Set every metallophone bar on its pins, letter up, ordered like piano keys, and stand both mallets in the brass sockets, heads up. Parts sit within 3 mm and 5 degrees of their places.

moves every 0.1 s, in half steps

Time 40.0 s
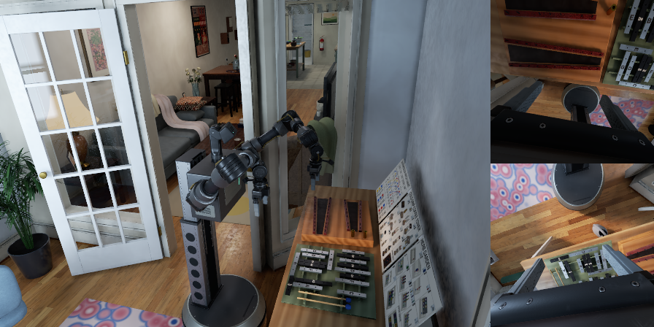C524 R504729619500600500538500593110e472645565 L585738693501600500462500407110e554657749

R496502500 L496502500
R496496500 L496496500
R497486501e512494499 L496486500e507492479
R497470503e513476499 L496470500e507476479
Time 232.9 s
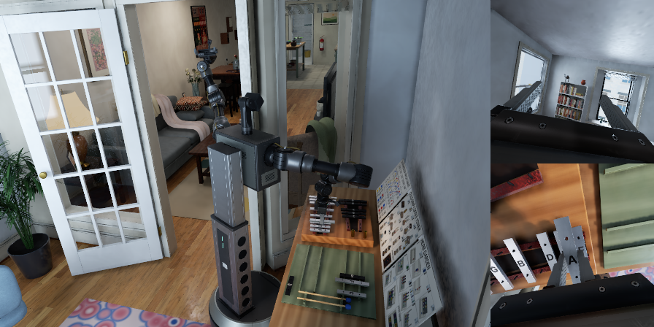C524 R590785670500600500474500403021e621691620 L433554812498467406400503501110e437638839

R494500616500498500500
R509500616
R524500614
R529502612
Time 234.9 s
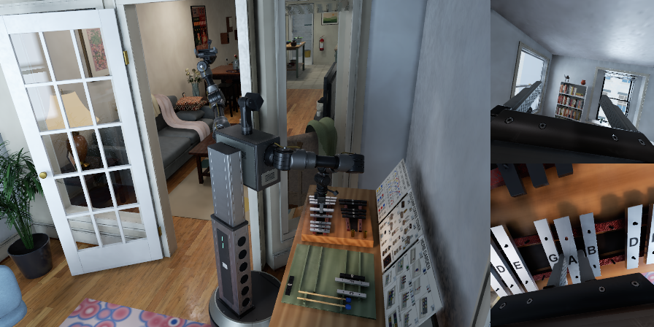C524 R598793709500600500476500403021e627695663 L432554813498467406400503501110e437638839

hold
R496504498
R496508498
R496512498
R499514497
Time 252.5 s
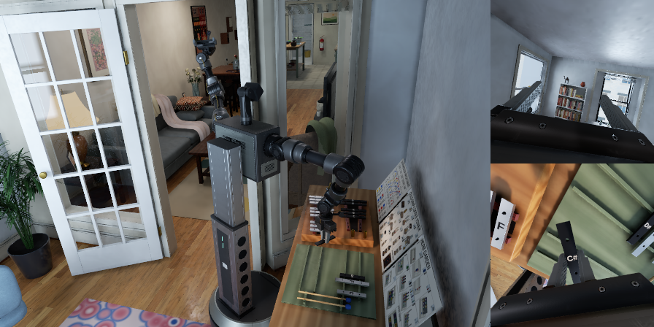C524 R588785626500600500547500412021e596665583 L432541812498467406400503501110e437625839

R583502579500536500500
R582502581500536500500
R580502580500536500500
R580502580500536500500
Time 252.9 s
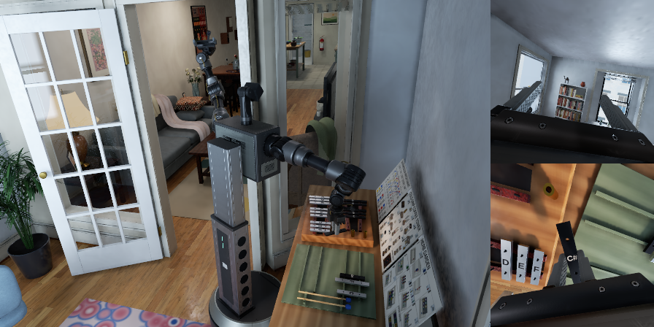C524 R605784642500600501523501403021e600677588 L432541812498467406400503501110e437625839

R580504580500536500500e540586568
R582504581498536499500e545580581
R581502582498534499500
R581502582500536500500e548560598
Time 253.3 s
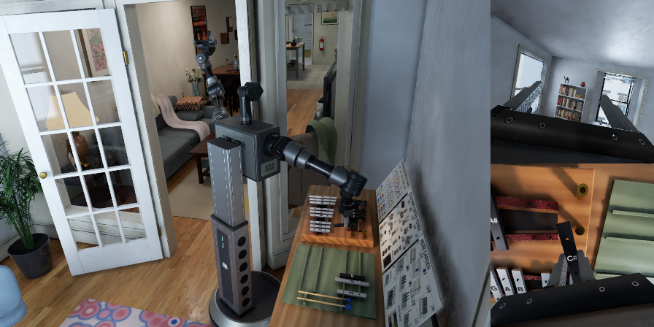C524 R622785659500600500499500400021e607690600 L432541812498467406400503501110e437625839

R579502579500536500500e551538602
R571504571500532500500e549522601
R558512557498526499500e542516593
R539524540499518497500e528518574
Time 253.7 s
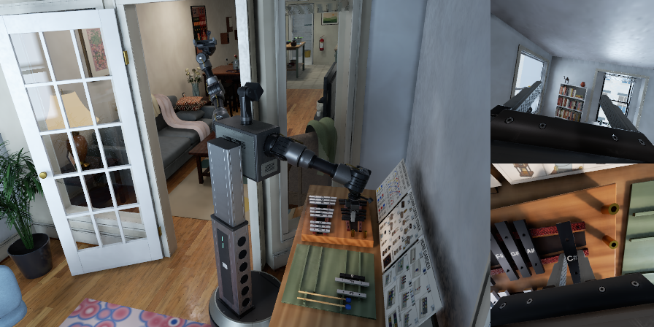C524 R635786672499600500478499402021e615694615 L432541813498467406400503501110e437625839

R524538524501510498500
R510536511
R502522501
hold
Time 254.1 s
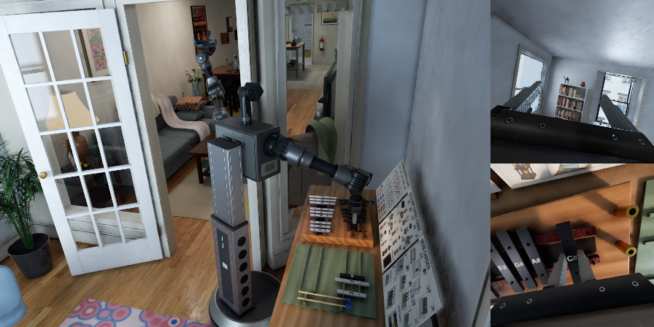C524 R638792674500600500475500403021e616697620 L433541812498467406400503501110e437625839

hold
hold
hold
hold
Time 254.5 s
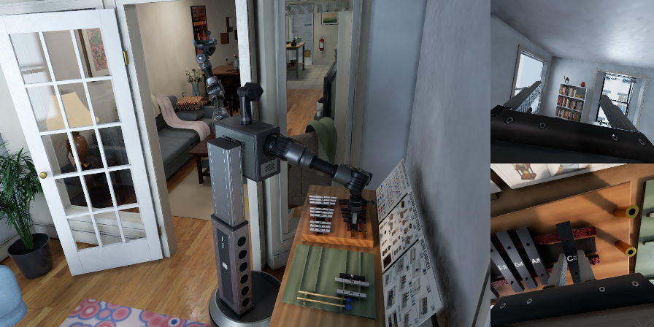C524 R638792674500600500476500403021e616697620 L432541813498467406400503501110e437625839

R498500499
hold
R497498501
hold
hold
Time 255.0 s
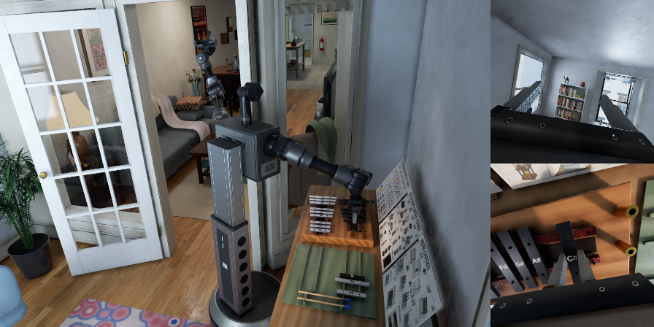C524 R638791674500600500476500403021e616697620 L432541812498467406400503501110e437625839

hold
R496502498
R496506498
R496510498
R496512498
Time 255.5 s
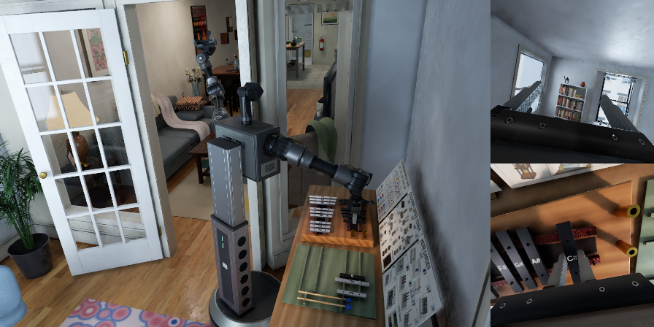C524 R638792674500600500476500403021e616698620 L432541812498467406400503501110e437625839

R496514498
R496514498
R498514499
R498512499
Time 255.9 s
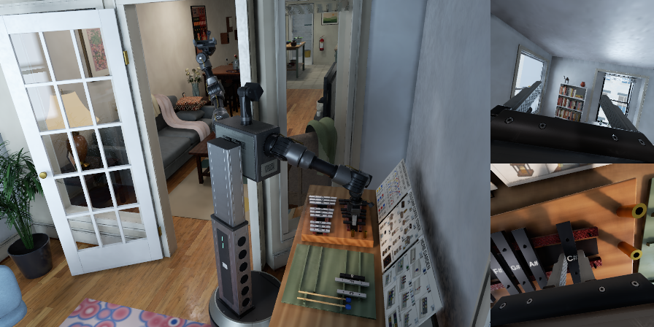C524 R638795674500600500476500403021e616699621 L432541812498467406400503501110e437625839

R496512498
R496510498
hold
hold
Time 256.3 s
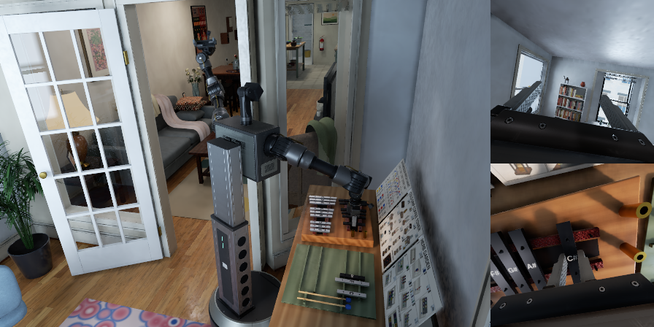C524 R638796674500600500476500403021e616700621 L432541812498467406400503501110e437625839

hold
R499504497500500500510
R499504497500500500507
hold
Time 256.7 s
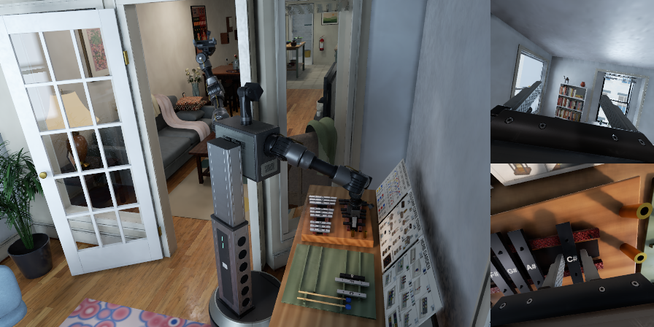C524 R638797674500600500475500403031e616700622 L432541812498467406400503501110e437625839

hold
R496494498
R496468498
R496442494
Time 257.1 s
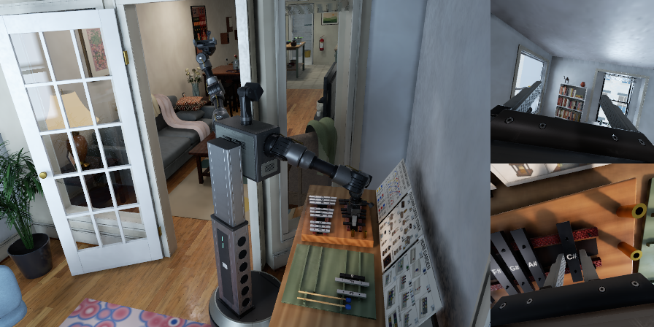C524 R638793674500600500475500403028e616699621 L432541812498467406400503501110e437625839

R489438466
R477454433
R470476405500502500500
R468494391
